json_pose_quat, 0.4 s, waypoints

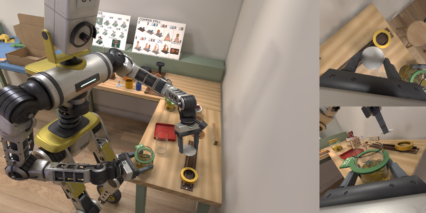R 345 48 46, 48 86 -18, 87 -49 -1, 80. L 497 162 104, 27 -21 -94, -63 -78 -1, 66. Base. Camera 616 -461 735, -34 75 -57, 88 46 9
{"right": {"position": [0.345, 0.048, 0.046], "rotation": [0.327, -0.662, -0.387, -0.552], "gripper": 0.080}, "left": {"position": [0.497, 0.162, 0.104], "rotation": [0.056, 0.927, -0.330, 0.166], "gripper": 0.066}, "base": [0.000, 0.000, 0.000]}

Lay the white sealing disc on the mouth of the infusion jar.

{"right": {"gripper": 0.077}, "left": {"position": [0.426, 0.109, 0.139], "rotation": [0.053, 0.937, -0.302, 0.166], "gripper": 0.064}}
